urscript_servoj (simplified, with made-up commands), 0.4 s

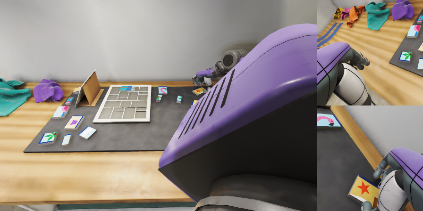R joints -30 52 74 92 78 -57 -6, 258 -681 23, 2 -1 -100, 87 -49 3, 30, tips 16 16 107, 16 78 108, 6 43 74, -10 40 66. L joints 121 14 -64 113 57 -115 82, 484 -31 206, 0 0 -100, -100 0 0, 96, tips 15 12 123, 21 -106 124, 4 -106 125, -13 -107 122. Torso joints 315. Base. Head -61 40. Camera 158 -74 405, 38 -67 -64, -87 -49 0
right: servoj([-0.5215, 0.9010, 1.2869, 1.6064, 1.3664, -0.9963, -0.1072])
right: rq_move(175)
right: set_thumb([0.016, 0.016, 0.107])
right: set_index([0.016, 0.078, 0.108])
right: set_middle([0.006, 0.043, 0.074])
right: set_ring([-0.010, 0.040, 0.066])
left: servoj([2.1079, 0.2512, -1.1095, 1.9710, 0.9909, -2.0094, 1.4255])
left: rq_move(0)
left: set_thumb([0.015, 0.012, 0.123])
left: set_index([0.021, -0.106, 0.124])
left: set_middle([0.004, -0.106, 0.125])
left: set_ring([-0.013, -0.107, 0.122])
set_torso([0.315])
set_base([0.000, 0.000, 0.0000])
set_head([-1.0564, 0.6979])

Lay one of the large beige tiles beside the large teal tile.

right: servoj([-0.5144, 0.8978, 1.2682, 1.6003, 1.3640, -0.9826, -0.1130])
right: rq_move(174)
right: set_index([0.016, 0.079, 0.108])
right: set_ring([-0.010, 0.040, 0.065])
set_base([0.000, 0.000, -0.0001])
